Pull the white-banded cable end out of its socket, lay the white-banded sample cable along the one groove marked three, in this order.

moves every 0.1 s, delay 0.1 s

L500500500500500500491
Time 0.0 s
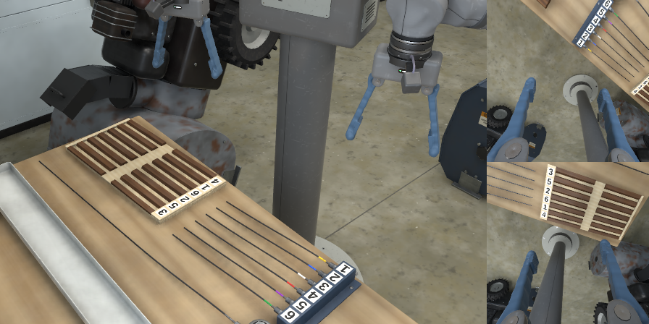C536 R473639524500600500407500536124e408593574 L566636449500600500406500535124e642589481

L496502498500498500500
L490506494500494500471
L481512487499489500500
L473519481499483500460
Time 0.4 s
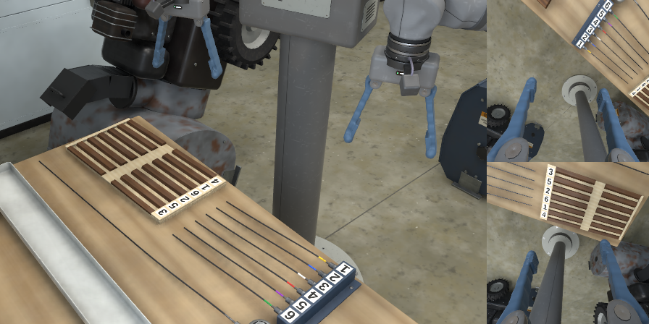C536 R473639524500600500407500536124e408593574 L565637448500600500405500532113e641589480

L467524478498479500475
L464527477498477499473
L464528477497477500500
L464530477498477500476
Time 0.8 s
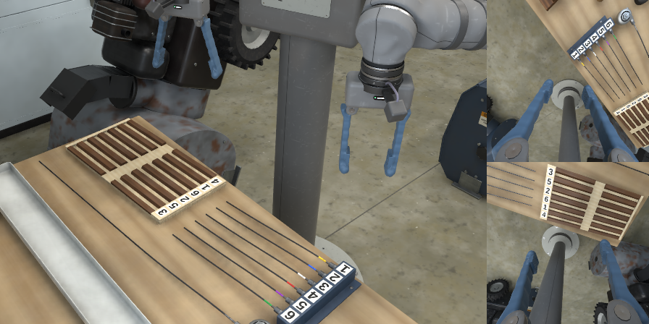C536 R473639524500600500407500536124e408593574 L554644441501600499400501509055e631590475

L465532478497476500500
L466533479497476500476
L467536481497476500500
L470538483497476500500
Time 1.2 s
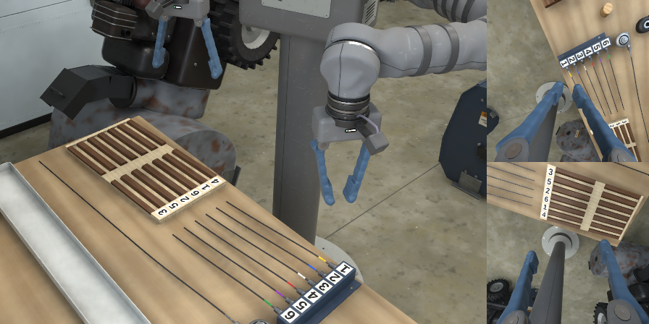C536 R473639524500600500407500536124e408593574 L542655434503600497402502482015e618594471

L473542485497476500500
L476545488497476500500
L480547491497477501500
L485549494497477501500
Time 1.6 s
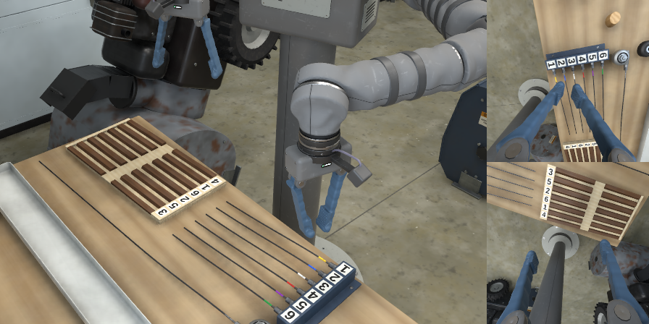C536 R473639524500600500407500536124e408593574 L533669429504600496411502455015e607599468

L490549497498477500500
L494549499498479500500
L497543500498484500500
L499535500
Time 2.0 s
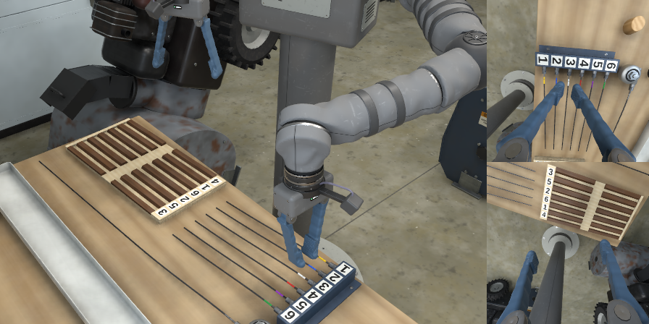C536 R473639524500600500407500536124e408593574 L530685428506600495425501434015e600606468

L499527500499496501500
L500522500
L500516500
L500509500
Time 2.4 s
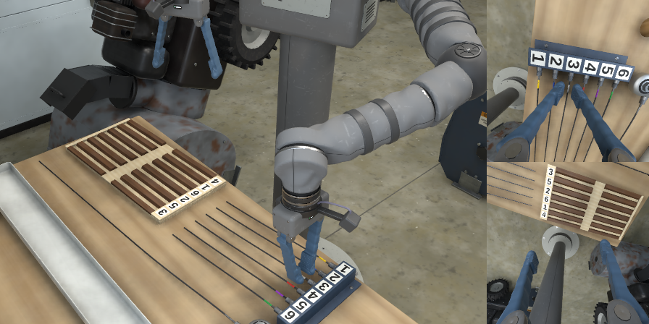C536 R473639524500600500407500536124e408593574 L530695428506600495429500430015e598611469

hold
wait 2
L500500500500500500485
hold
hold
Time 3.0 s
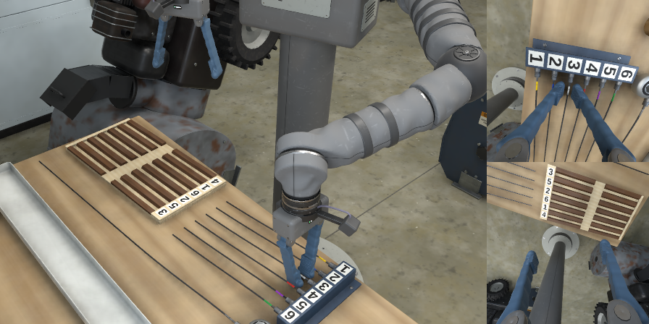C536 R473639524500600500407500536124e408593574 L530696428505600494429500430015e598612469

hold
hold
hold
hold
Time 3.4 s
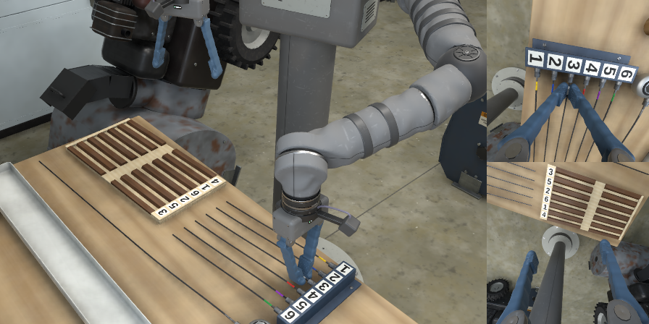C536 R473639524500600500407500536124e408593574 L529696428505600495429500430002e598612469

L499499502
L496499504
L493500507
L490499510
L490499511
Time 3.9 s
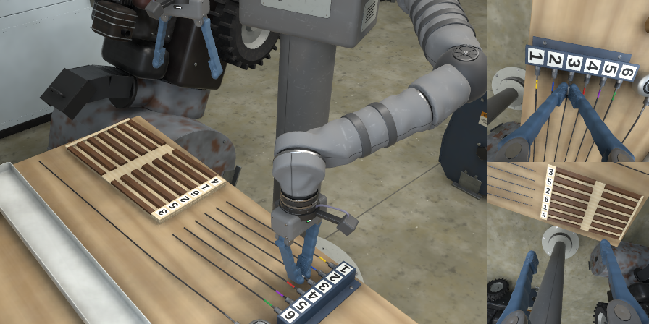C536 R473639524500600500407500536124e408593574 L528696429505600495429500430001e598612469

L491498510
L492492508
L493482507
L494470506
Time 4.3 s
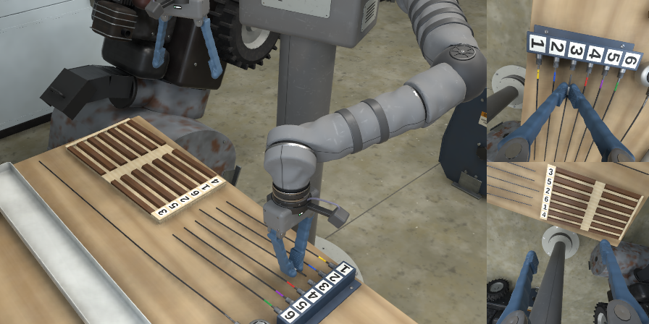C536 R473639524500600500407500536124e408593574 L525695432505600494429500430001e596612469

L496459504
L497453503
L498451502
L497457503
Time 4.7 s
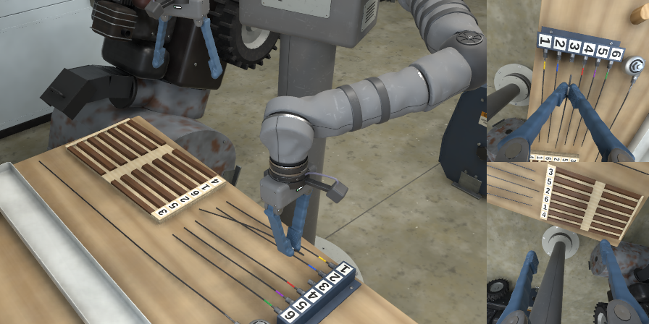C536 R473639524500600500407500536124e408593574 L524682434505600494429499430001e597606468

L497467503
L497479503
hold
hold
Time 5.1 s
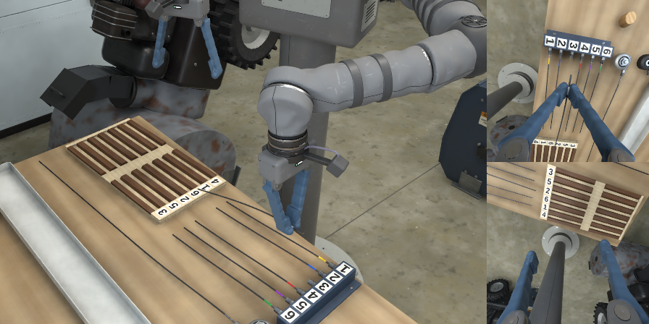C536 R473639524500600500407500536124e408593574 L523671435505600494429500430001e597599468

L500499500
hold
hold
hold
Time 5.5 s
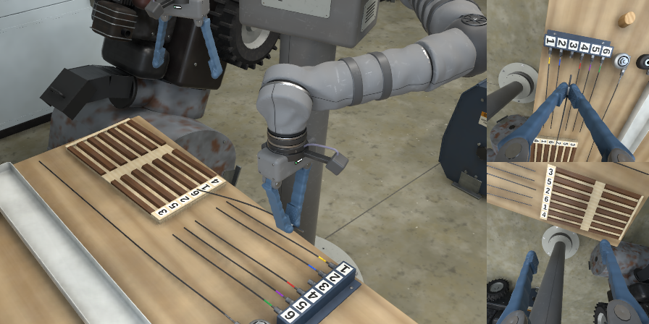C536 R473639524500600500407500536124e408593574 L523671435506600494429500430001e597598468

hold
hold
hold
hold
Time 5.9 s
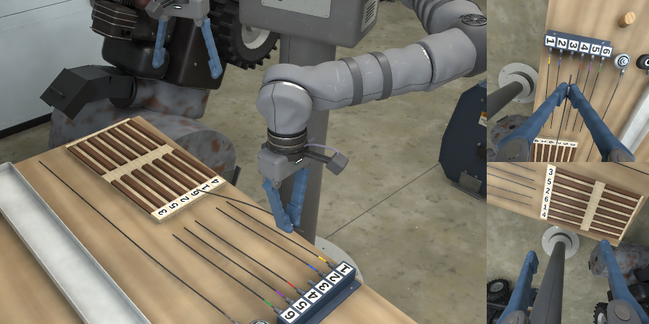C536 R473639524500600500407500536124e408593574 L523670435505600494429500430001e597598468

hold
hold
hold
hold
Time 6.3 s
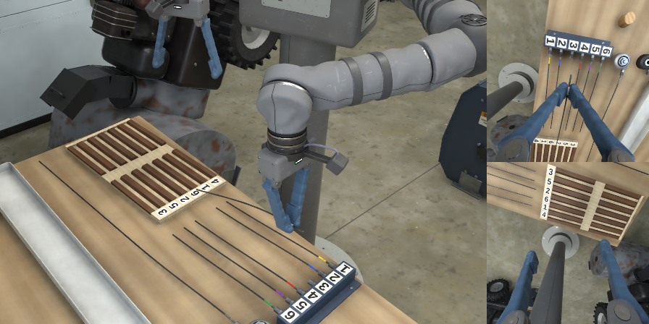C536 R473639524500600500407500536124e408593574 L523671435505600494429500430001e597598468

hold
L493500503
L484500507
L469500514
